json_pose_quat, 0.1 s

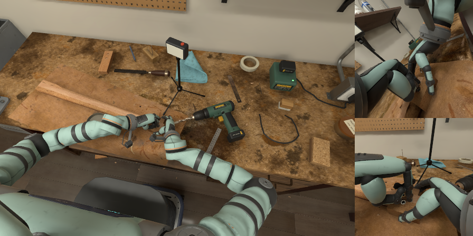R 423 -39 24, 17 69 -71, 97 -23 1, 67, tips 12 0 105, 18 79 105, 2 79 105. L 414 -33 42, 16 -31 -94, -66 67 -34, 0, tips 18 -37 67, 14 -40 105, 5 -37 63. Base. Camera 119 -211 750, 44 12 -89, 20 -98 -4
{"right": {"position": [0.423, -0.039, 0.024], "rotation": [0.234, -0.722, -0.576, -0.303], "gripper": 0.067, "thumb": [0.012, 0.000, 0.105], "index": [0.018, 0.079, 0.105], "middle": [0.002, 0.079, 0.105]}, "left": {"position": [0.414, -0.033, 0.042], "rotation": [0.015, -0.366, 0.913, -0.178], "gripper": 0.000, "thumb": [0.018, -0.037, 0.067], "index": [0.014, -0.040, 0.105], "middle": [0.005, -0.037, 0.063]}, "base": [0.000, 0.000, 0.000]}

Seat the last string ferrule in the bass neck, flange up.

{"right": {"position": [0.423, -0.039, 0.025], "rotation": [0.234, -0.723, -0.576, -0.301], "gripper": 0.052, "thumb": [0.016, 0.027, 0.104], "index": [0.018, 0.061, 0.106], "middle": [0.003, 0.070, 0.105]}, "left": {"position": [0.414, -0.031, 0.034], "rotation": [0.015, -0.367, 0.914, -0.173], "index": [0.015, -0.038, 0.104]}}
